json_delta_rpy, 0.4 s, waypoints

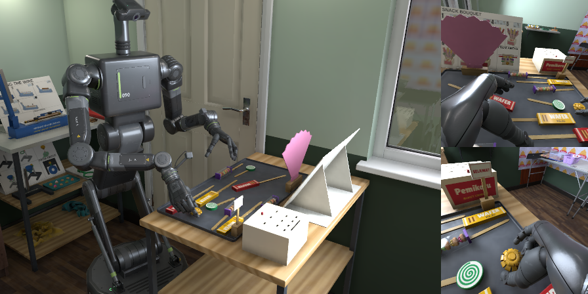R 538 -22 27, 30 46 -84, 84 -55 0, 38, tips 15 10 125, 15 82 125, 6 44 74, -10 40 66, -21 39 60. L 382 224 140, 41 -58 -71, -87 -49 -10, 96, tips 15 12 123, 21 -106 124, 4 -106 125, -13 -107 122, -28 -104 102. Base. Camera 1631 -836 789, -71 61 -35, 64 77 2

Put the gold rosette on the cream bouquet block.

{"right": {"position": {"x": 1.6, "y": 2.5, "z": -7.6}, "rotation": {"roll": 0.0, "pitch": 0.0, "yaw": 0.4}, "thumb": {"thumb_x": -0.6, "thumb_y": 0.3, "thumb_z": 0.1}, "index": {"index_x": -0.2, "index_y": 0.1, "index_z": 0.3}, "middle": {"middle_x": 0.0, "middle_y": 0.3, "middle_z": 0.0}, "ring": {"ring_x": -0.1, "ring_y": 0.2, "ring_z": 0.2}, "little": {"little_x": 0.1, "little_y": 0.0, "little_z": 0.5}}, "left": {"position": {"x": 0.1, "y": -1.1, "z": 0.2}, "rotation": {"roll": 0.1, "pitch": 0.0, "yaw": 0.0}}}
